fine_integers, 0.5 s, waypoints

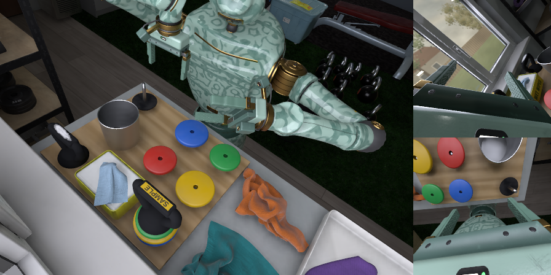R 403 -85 295, 0 0 -100, 0 -100 0, 110. L 560 139 380, 60 -78 14, -28 -38 -88, 110. Base. Camera 941 296 782, -59 -22 -77, -51 85 15
40288,-8478,29548,-31401,7,-5,11000,56002,13934,37952,-10473,16647,-22653,11000,0,0,0

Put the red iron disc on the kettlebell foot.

40203,-8465,29533,-31414,0,33,11000,58492,17885,27403,-22064,13795,-20467,11000,10,2,1
